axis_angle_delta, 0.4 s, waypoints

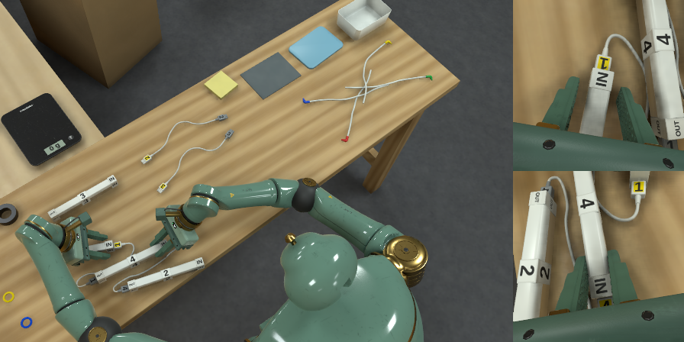R 561 228 25, 5 69 -72, 100 -8 0, 22. L 643 345 23, -19 -55 -81, -94 34 0, 43. Camera 53 352 1414, 36 -30 -88, -56 -82 6

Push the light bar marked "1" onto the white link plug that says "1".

right position: 0.0 0.0 -0.2; rotation: -0.96 0.25 0.16 0.8; gripper: 0.0
left position: 0.1 0.0 0.0; gripper: 0.1
